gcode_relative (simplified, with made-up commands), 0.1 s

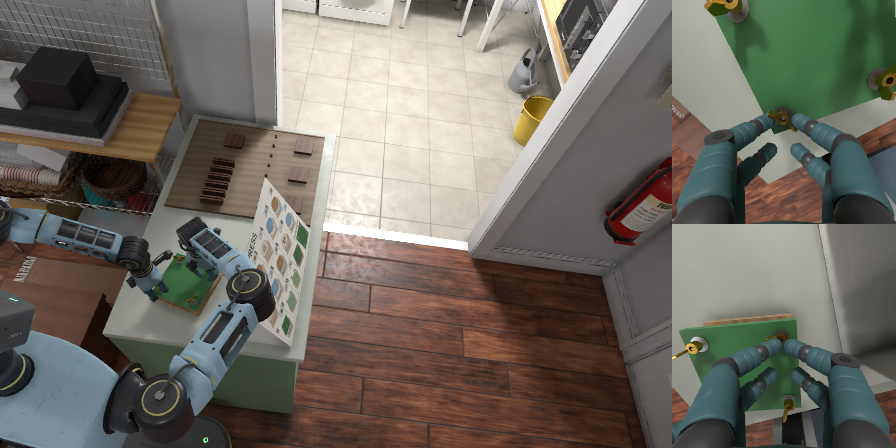R 512 -79 911, 2 0 -100, -20 -98 0, 1, tips 18 -9 129, 19 8 127, -19 15 130, -19 -15 131. L 418 49 900, 0 0 -100, -49 -87 0, 16, tips 19 15 131, 19 -17 131, -19 -15 131, -19 15 131. Base. Camera -43 -489 2142, 56 5 -83, 22 -97 9

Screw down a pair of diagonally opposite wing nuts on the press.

T1 G91 G1 X0.0 Y0.0 Z0.0 A0.0 B0.0 C0.0 S30.3
T1 M100 (thumb) 0.0 -1.3 0.2
T1 M100 (index) 0.0 1.7 0.3
T2 G91 G1 X0.0 Y0.0 Z0.0 A0.0 B0.0 C0.0 S12.8
